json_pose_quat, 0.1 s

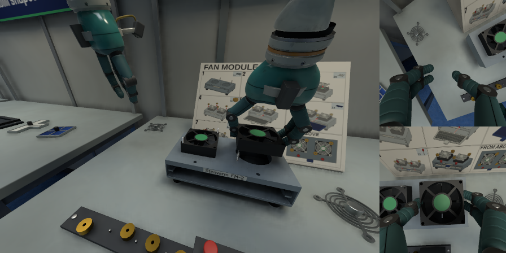R 462 50 123, 35 9 -93, 27 -96 1, 74, tips 0 -48 145, 12 44 147, -12 44 147. L 371 338 194, 27 8 -96, -26 -95 -15, 35, tips 0 27 145, 12 -26 147, -12 -26 147. Base. Head 32 25. Camera 186 49 250, 77 48 -42, 53 -85 0
{"right": {"position": [0.462, 0.050, 0.123], "rotation": [0.021, -0.974, -0.134, -0.182], "gripper": 0.074, "thumb": [0.000, -0.048, 0.145], "index": [0.012, 0.044, 0.147], "middle": [-0.012, 0.044, 0.147]}, "left": {"position": [0.371, 0.338, 0.194], "rotation": [0.060, -0.980, 0.139, -0.129], "gripper": 0.035, "thumb": [0.000, 0.027, 0.145], "index": [0.012, -0.026, 0.147], "middle": [-0.012, -0.026, 0.147]}, "base": [0.000, 0.000, 0.000], "head": [0.555, 0.436]}

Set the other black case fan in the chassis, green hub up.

{"right": {"position": [0.462, 0.050, 0.118], "gripper": 0.059, "thumb": [0.000, -0.023, 0.142], "index": [0.012, 0.024, 0.145], "middle": [-0.012, 0.024, 0.145]}, "head": [0.554, 0.436]}
